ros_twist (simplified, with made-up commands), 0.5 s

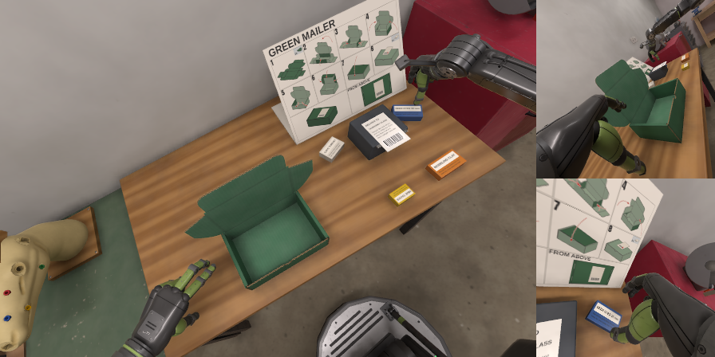R 562 -522 108, 1 1 -100, 72 -70 0, 67, tips 15 6 124, 23 88 126, 6 87 125, -10 40 66, -22 39 60. L 467 245 154, 24 -43 -87, -43 75 -50, 96, tips 15 12 123, 24 -105 125, 7 -106 125, -10 -41 66, -21 -40 60. Base. Camera 291 74 729, 46 -15 -88, -58 -80 -17

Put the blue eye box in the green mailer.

right_twist: {linear: {x: 0.000, y: 0.002, z: -0.085}, angular: {x: 0.00, y: 0.00, z: 0.00}}
right_gripper: {position: 0.065}
right_thumb: {thumb_x: -0.001, thumb_y: 0.002, thumb_z: 0.000}
right_index: {index_x: 0.000, index_y: -0.004, index_z: 0.000}
right_middle: {middle_x: 0.000, middle_y: -0.004, middle_z: 0.000}
right_ring: {ring_x: 0.000, ring_y: 0.000, ring_z: 0.000}
right_little: {little_x: 0.000, little_y: 0.000, little_z: 0.000}
left_twist: {linear: {x: 0.000, y: 0.000, z: 0.000}, angular: {x: 0.00, y: 0.00, z: 0.00}}
left_gripper: {position: 0.096}
left_thumb: {thumb_x: 0.000, thumb_y: 0.000, thumb_z: 0.000}
left_index: {index_x: 0.000, index_y: 0.000, index_z: 0.000}
left_middle: {middle_x: 0.000, middle_y: 0.000, middle_z: 0.000}
left_ring: {ring_x: 0.000, ring_y: 0.000, ring_z: 0.000}
left_little: {little_x: 0.000, little_y: 0.000, little_z: 0.000}
cmd_vel: {linear: {x: 0.000, y: 0.000}, angular: {z: 0.000}}
